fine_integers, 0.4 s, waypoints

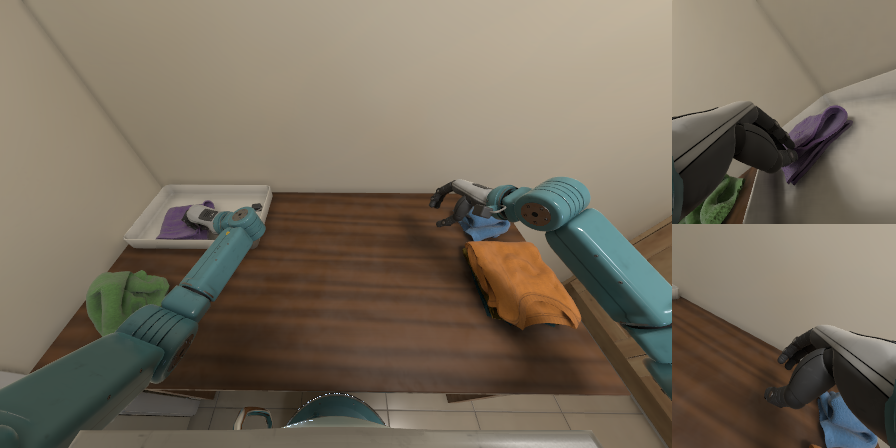R 537 -254 952, 16 34 -93, 99 0 17, 41, tips 15 19 124, 21 75 125, 4 75 125. L 590 406 844, 24 56 -79, -14 -79 -60, 1, tips 16 -39 123, 20 -55 125, 4 -55 124. Base. Head 0 49. Camera 149 0 1352, 66 0 -75, 0 -100 0
53738,-25422,95235,-20612,-21314,-5510,4148,1488,1851,12406,2099,7470,12497,390,7529,12510,59045,40575,84445,-24905,2793,-2432,103,1618,-3869,12345,2049,-5472,12512,386,-5472,12448,0,0,0,-7,8495

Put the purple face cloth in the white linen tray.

53762,-25428,95235,-20607,-21311,-5580,4129,1498,1833,12408,2096,7476,12494,395,7478,12505,57756,40555,84785,-25035,2797,-2396,0,1748,-5375,11721,2040,-4187,12015,444,-4940,12254,-7,-1,0,12,8501
